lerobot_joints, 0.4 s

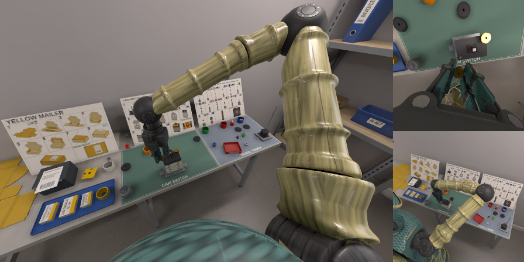R joints 128 30 62 130 -67 -66 -70, 508 -16 183, -1 -1 -100, -40 -92 1, 20. Torso joints 541. Base. Camera 128 -30 637, 70 -27 -66, -36 -93 0
{"j1.pos": 127.8, "j2.pos": 30.1, "j3.pos": 61.9, "j4.pos": 129.7, "j5.pos": -67.4, "j6.pos": -65.8, "j7.pos": -70.0, "grip.pos": 17, "t1.pos": 541.4, "forward.pos": 0.0, "left.pos": 0.0, "turn_left.pos": 0.0}

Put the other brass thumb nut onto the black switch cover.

{"j1.pos": 127.1, "j2.pos": 29.9, "j3.pos": 61.7, "j4.pos": 130.0, "j5.pos": -68.2, "j6.pos": -64.7, "j7.pos": -70.2, "grip.pos": 9, "t1.pos": 541.4, "forward.pos": 0.0, "left.pos": 0.0, "turn_left.pos": 0.0}
